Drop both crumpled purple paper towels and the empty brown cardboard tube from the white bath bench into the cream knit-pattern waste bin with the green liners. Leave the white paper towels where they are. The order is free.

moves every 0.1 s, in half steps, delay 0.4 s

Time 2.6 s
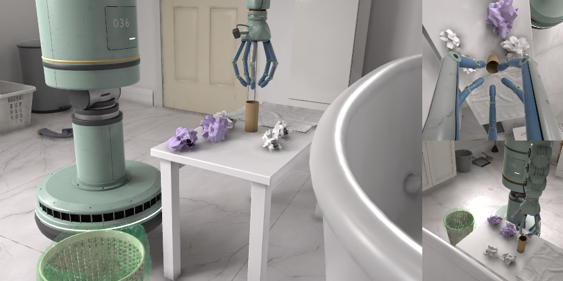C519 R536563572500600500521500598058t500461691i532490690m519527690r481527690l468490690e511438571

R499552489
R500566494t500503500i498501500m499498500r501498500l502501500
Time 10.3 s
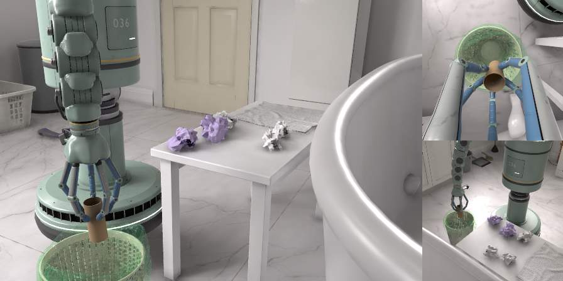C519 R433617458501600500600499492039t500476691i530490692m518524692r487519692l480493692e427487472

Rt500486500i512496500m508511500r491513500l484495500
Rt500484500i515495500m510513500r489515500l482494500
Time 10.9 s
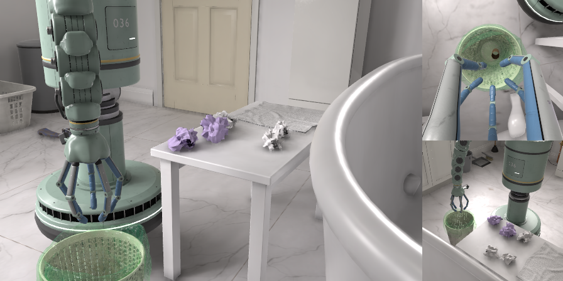C519 R433617458501600500600499492060t500465691i538488692m523532691r480527691l468490692e427487472

Rt500484500i516495500m510513500r490514500l484495500
Rt500487500i512496500m507510500r492511500l487496500
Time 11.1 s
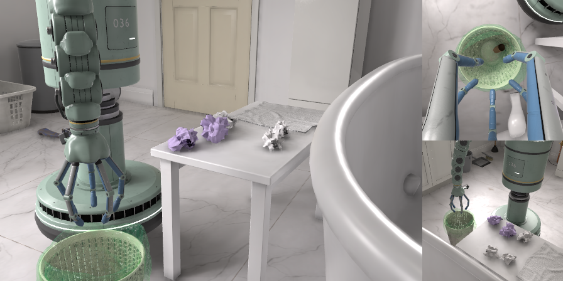C519 R433617458501600500600499492088t500451691i551483692m531543691r471539691l454485692e427487472

Ri505498500m503505500
Rt500497500i500500499m500500501
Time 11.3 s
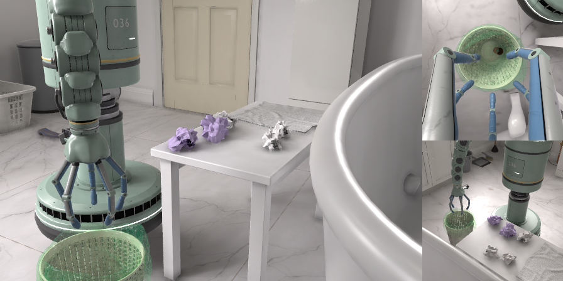C519 R433617458501600500600499492111t500440691i562480692m538552691r465548691l443482692e427487472

Ri497501500m499498500
hold
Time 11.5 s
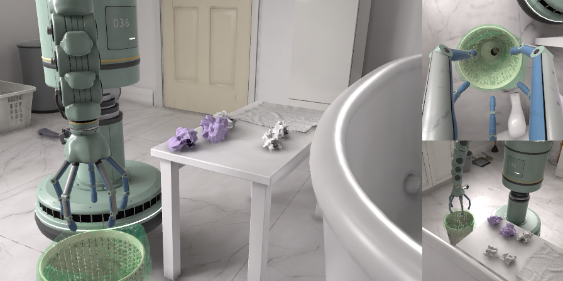C519 R433617458501600500600499492133t500429691i572477692m544561691r458558692l433478692e427487472

R500496500t500505500i498501500r501498500l501500500
R502474501i496501500m497496500r503496500l504501500
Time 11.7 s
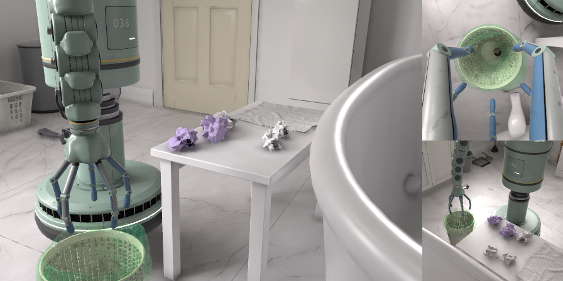C519 R433617458501600500600499492141t500425691i575476692m546563691r456561692l429477692e427487472

R505446504500498500500i496501500
R509420511500496500500t500499500i498501500m499498500l501500500
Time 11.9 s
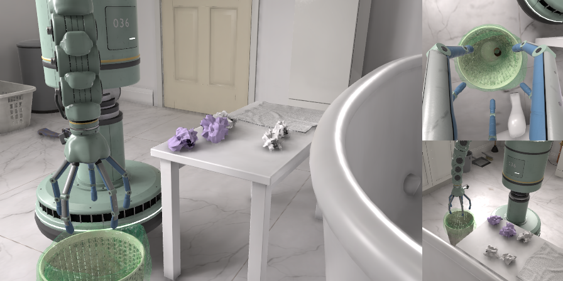C519 R433617458501600500600499492140t500424691i573476692m545562692r455562692l428477692e427487472

R516404519502492501500t500504501i492503501m495493501r505493501l508502501
R522404526503488500500t500498500i500500499m500499500r500499500l500500499
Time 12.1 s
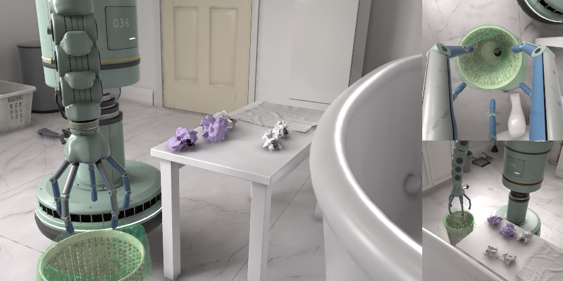C519 R433616458501600500600499492137t500427691i572477692m545561691r456561692l429477692e428485471

R527414536503486500500t500503500i494502500m496494500r504495500l506502500
R526434543504486501500t500499499i503499499m502503499r498503499l497499499
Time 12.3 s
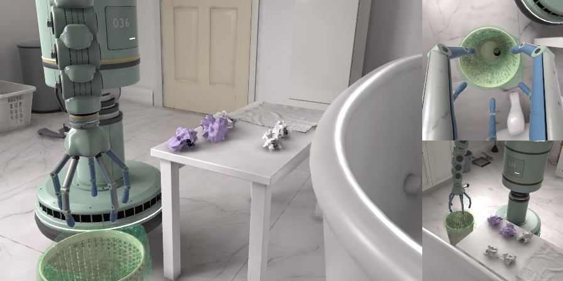C519 R434611459501600499600499492132t500429691i569477692m543559692r458558692l431478692e428481471

R526450543504486501500i502499500e544452532
R527460539504486498500t500499500e543458533
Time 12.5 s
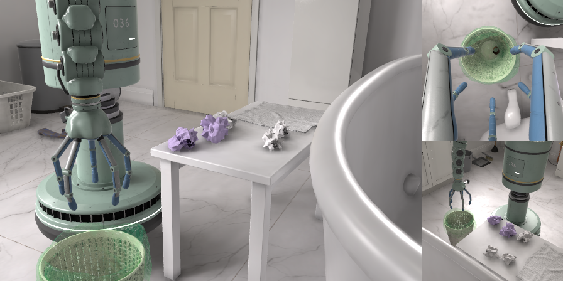C519 R436599461501600499600499496125t500430692i565479692m540555692r460554692l435479692e433466471

R532462540503484500500e547464547
R529466546503484500500e542472564
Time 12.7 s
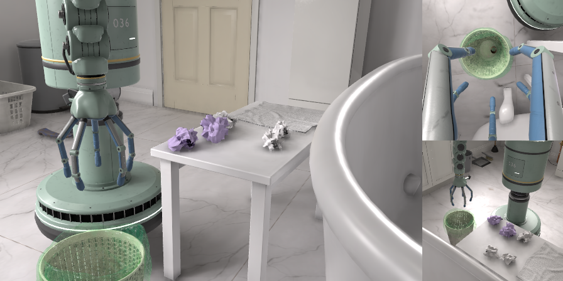C519 R439590466500600498600500501123t500430692i564479692m539554692r461553692l436479692e437458476

R531472550503484500500e546476570
R531474553503484500500e558480562
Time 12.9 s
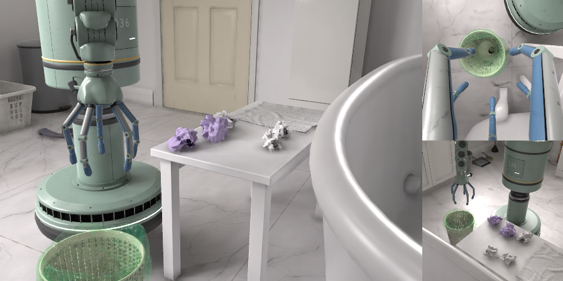C519 R442586470500600499600500506129t500429691i567478691m541557691r459556691l433478691e442454479

R539474559501480498500e578480560
R548476567501476498500e590484568
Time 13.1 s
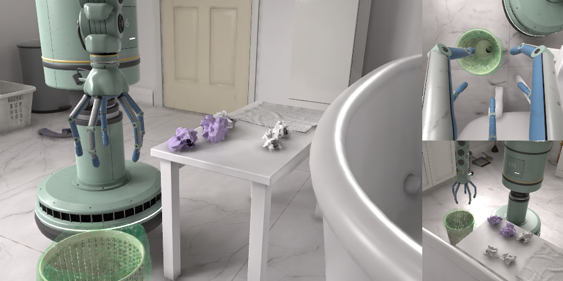C519 R444583473500600499599500510129t500429691i567478691m542557691r459557691l433478691e445452482

R552478578502472501500e596488581
R559484589502466504500e599494597
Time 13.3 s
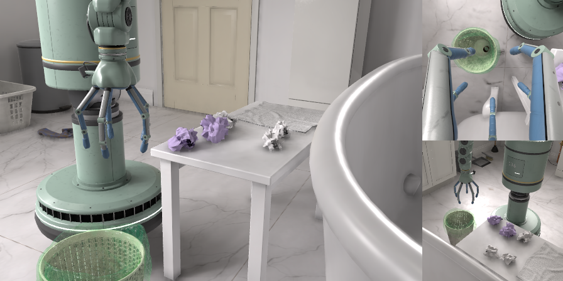C519 R448579479500600500598500518129t500429691i567478691m542558691r459557691l433478691e453449494

R561490596502464504500e592498601
R560494600502464504500e585498598
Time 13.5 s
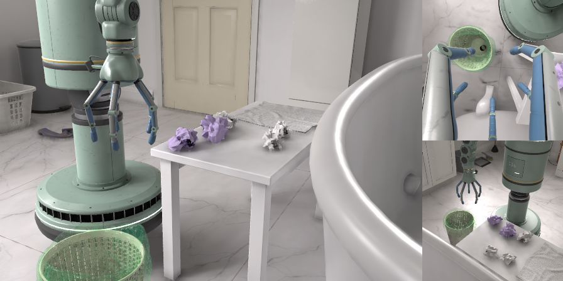C519 R452576485501600499597499524129t500429691i567478691m542558691r459557691l433478691e461447501

R561496596502466504500e576494587
R559498597505468504500e562498581
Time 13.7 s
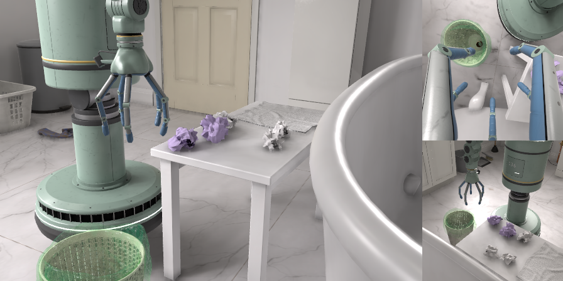C519 R457574490502600499595498530129t500429691i567478691m542558691r459557691l433478691e466446506

R559500591503470503500e555496578
R551502579502474501500
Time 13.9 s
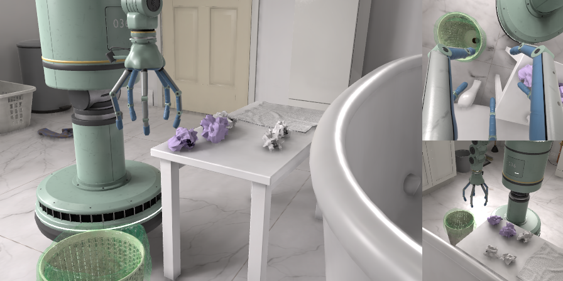C519 R465573501501600499589499545129t500429691i567478691m542558691r459557691l433478691e480447523

R538502561502480501500
R525500545502486501500
